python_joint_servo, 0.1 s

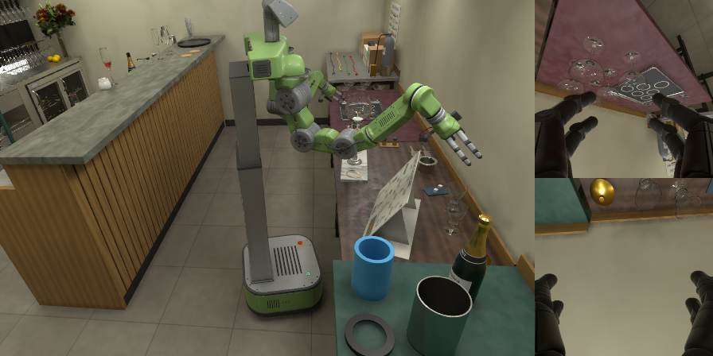R joints 36 18 60 61 55 -118 -63, 619 -506 437, 68 -18 -71, 26 97 0, 126, tips 19 -87 139, 18 87 139, -18 87 138, -18 -87 138. L joints 52 -9 49 80 44 -93 -82, 479 595 240, 62 35 -71, -50 87 0, 70, tips 18 43 147, 18 -43 147, -18 -43 147, -18 43 147. Torso joints 740. Base. Camera -113 -1488 1022, 4 85 -53, 99 -10 -7
right.servo_j([0.625, 0.316, 1.050, 1.069, 0.956, -2.068, -1.105])
right.gripper.move(0.126)
right.move_thumb(0.019, -0.087, 0.139)
right.move_index(0.018, 0.087, 0.139)
right.move_middle(-0.018, 0.087, 0.138)
right.move_ring(-0.018, -0.087, 0.138)
left.servo_j([0.905, -0.150, 0.856, 1.392, 0.761, -1.619, -1.424])
left.gripper.move(0.070)
left.move_thumb(0.018, 0.043, 0.147)
left.move_index(0.018, -0.043, 0.147)
left.move_middle(-0.018, -0.043, 0.147)
left.move_ring(-0.018, 0.043, 0.147)
torso.move(0.740)
base.move(0.000, 0.000, 0.000)

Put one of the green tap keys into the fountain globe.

right.servo_j([0.621, 0.316, 1.051, 1.070, 0.954, -2.069, -1.103])
right.move_thumb(0.019, -0.088, 0.138)
right.move_index(0.018, 0.087, 0.138)
left.servo_j([0.907, -0.146, 0.854, 1.388, 0.762, -1.618, -1.426])
left.gripper.move(0.071)
left.move_thumb(0.018, 0.044, 0.147)
base.move(0.000, 0.005, -0.002)
